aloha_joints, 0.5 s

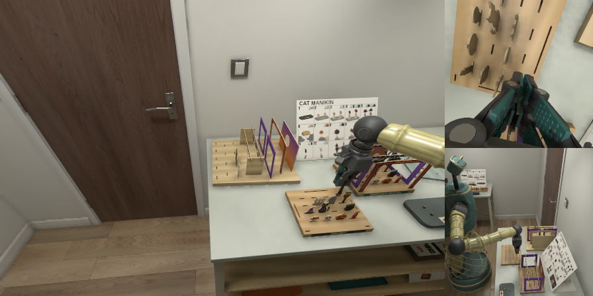R joints 143 86 33 116 -89 -85 -57, 568 -546 112, 0 0 -100, 100 -8 0, 2. Torso joints 611. Base. Camera 135 -15 672, 78 -13 -61, -16 -99 0
[2.492, 1.494, 0.578, 2.019, -1.548, -1.484, -1.001, 0.02, 0.611, 0.000, 0.000, 0.000]

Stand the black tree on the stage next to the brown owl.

[2.476, 1.490, 0.565, 2.017, -1.558, -1.456, -0.998, 0.00, 0.611, 0.000, 0.000, 0.000]
